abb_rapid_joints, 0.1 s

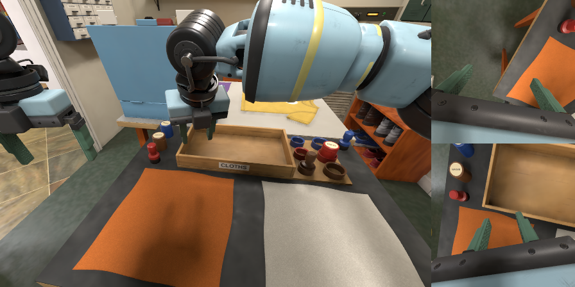R joints 147 11 -95 81 -86 82 -121, 601 5 942, 33 6 -94, 19 -98 0, 48. L joints 153 47 -101 94 109 -98 47, 541 271 952, 0 0 -100, 0 -100 0, 110. Torso joints 260. Base. Camera 246 -8 1176, 81 -7 -59, -9 -100 0
T_ROB_R: MoveAbsJ [147.5,10.9,-95.3,81.0,-85.9,82.2,-120.6], vmax, fine, tool0;
T_ROB_R: g_MoveTo 47.6;
T_ROB_L: MoveAbsJ [153.5,46.6,-100.8,93.8,109.4,-98.1,47.0], vmax, fine, tool0;
T_ROB_L: g_MoveTo 110.0;
Set_torso [260.1];
Set_base [0.0,0.0,0.0];

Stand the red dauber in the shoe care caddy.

T_ROB_R: MoveAbsJ [147.5,11.1,-95.3,81.3,-85.9,82.1,-120.6], vmax, fine, tool0;
T_ROB_L: MoveAbsJ [153.6,46.4,-100.7,93.9,109.4,-98.2,47.2], vmax, fine, tool0;
Set_base [23.0,29.1,1.7];
